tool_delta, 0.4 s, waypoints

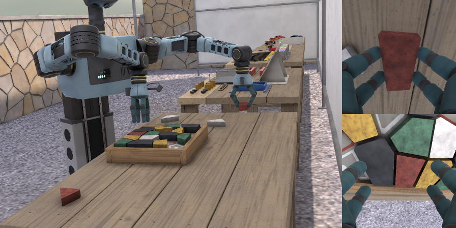R -140 350 1585, -1 98 -22, -7 -22 -97, 78, tips 19 -47 131, 19 47 131, -19 47 131, -19 -47 131. L 297 372 1861, 0 100 0, 97 0 -24, 39, tips 19 28 130, 19 -28 131, -19 -25 131, -19 24 131. Base. Camera 464, -2 21 98, 100 7 0

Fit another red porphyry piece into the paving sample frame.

R484550511505498564501t500499500i500501500m500501500r500500500 L407456476507497499485t500494499i500510498m500509497r500491498
